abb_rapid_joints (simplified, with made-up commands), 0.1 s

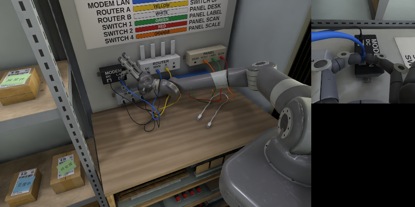R joints 51 100 71 83 -112 -31 31, 845 105 227, 70 70 9, -4 -9 99, 5, tips 0 -16 157, 30 126 156, 0 12 159, -30 126 156. Torso joints 883. Base. Camera 3 438 711, 68 -44 -59, -56 -82 -4
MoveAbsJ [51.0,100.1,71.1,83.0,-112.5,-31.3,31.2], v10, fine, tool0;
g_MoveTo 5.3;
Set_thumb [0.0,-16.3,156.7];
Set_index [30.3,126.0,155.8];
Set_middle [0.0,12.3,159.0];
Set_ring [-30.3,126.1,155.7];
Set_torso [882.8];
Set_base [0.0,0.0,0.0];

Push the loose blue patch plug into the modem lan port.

MoveAbsJ [50.5,100.0,71.0,82.0,-112.5,-31.8,32.0], v40, fine, tool0;
g_MoveTo 0.0;
Set_thumb [0.0,1.7,144.6];
Set_index [30.3,126.3,155.8];
Set_middle [0.0,-16.9,138.2];
Set_ring [-30.3,126.2,155.9];
Set_base [0.2,0.0,0.0];
